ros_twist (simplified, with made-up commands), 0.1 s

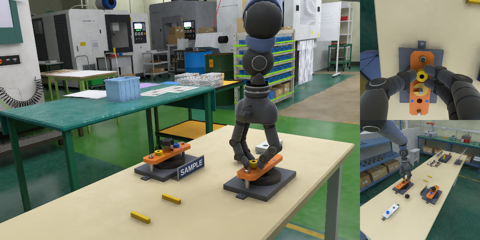R 679 -104 84, 2 -5 -100, 78 -63 5, 12, tips 0 -17 175, 15 17 177, -15 18 177. Base. Camera 833 729 417, 5 -97 -25, -100 -3 -6

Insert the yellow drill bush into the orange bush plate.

twist: {linear: {x: 0.003, y: -0.003, z: -0.002}, angular: {x: 0.00, y: 0.00, z: 0.00}}
gripper: {position: 0.000}
thumb: {thumb_x: 0.000, thumb_y: -0.095, thumb_z: 0.040}
index: {index_x: 0.000, index_y: 0.076, index_z: 0.026}
middle: {middle_x: 0.000, middle_y: 0.086, middle_z: 0.030}
cmd_vel: {linear: {x: 0.000, y: 0.000}, angular: {z: 0.00}}
